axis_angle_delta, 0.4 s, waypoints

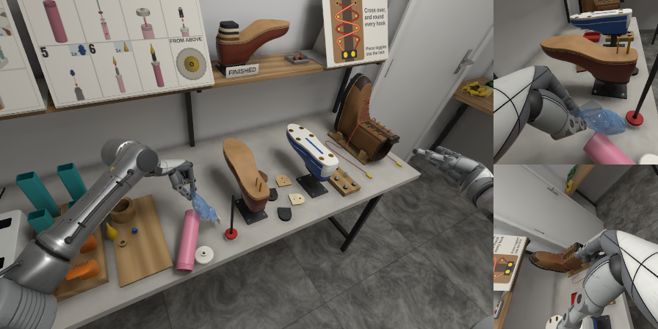R 395 -526 353, 99 4 -12, -1 -93 -37, 104, tips 9 -10 133, 25 112 135, 7 113 135, -11 113 131. L 681 4 130, -34 -23 -91, -56 83 0, 0, tips 17 -40 135, 18 -56 136, 7 -49 67, -11 -47 60. Base. Camera 176 118 713, 64 -37 -67, -44 -89 7

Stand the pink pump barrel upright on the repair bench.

right position: 0.0 0.0 0.0; rotation: -0.74 -0.62 0.26 0.1
left position: 3.2 -1.4 6.9; rotation: 0.05 1.00 0.03 0.1; gripper: 0.0; thumb: 0.1 -1.5 -0.5; index: 0.3 1.4 -0.5; middle: 0.0 0.0 0.0; ring: 0.0 0.1 0.0
base: 0.0 0.0 0.0
